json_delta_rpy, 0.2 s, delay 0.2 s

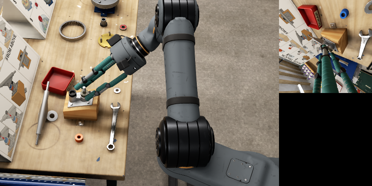R 465 -378 104, 75 34 -57, -52 -24 -82, 38. Camera 317 417 1076, -1 -63 -77, -100 -4 5

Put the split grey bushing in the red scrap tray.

{"arm": {"position": {"x": 0.3, "y": -0.2, "z": 0.6}, "grip": 0.21}}
